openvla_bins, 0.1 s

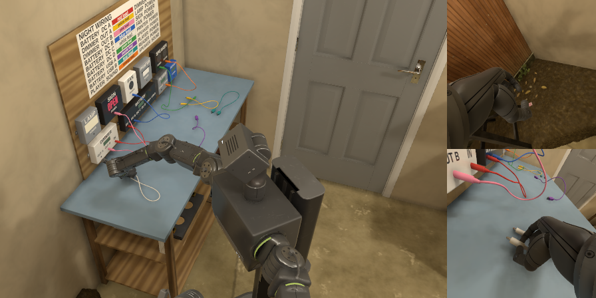R -473 130 1935, -33 57 76, 65 -45 62, 0, tips 15 29 90, 16 47 91, 6 37 53, -9 34 48, -18 34 44. L -183 530 1012, -13 70 70, 69 -45 57, 12, tips 14 -22 91, 14 -57 91, 5 -36 62, -8 -34 56, -18 -33 50. Base. Camera 2120, 3 -77 -64

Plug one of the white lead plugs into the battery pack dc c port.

131 119 114 115 123 134 0 128 128 128 128 128 128 128 128 128 128 128 128 128 128 128 128 128 128 128 128 128 37 128 128 128 128 128 128 128 128 128 128 128 128 128 128 128 128 128 128
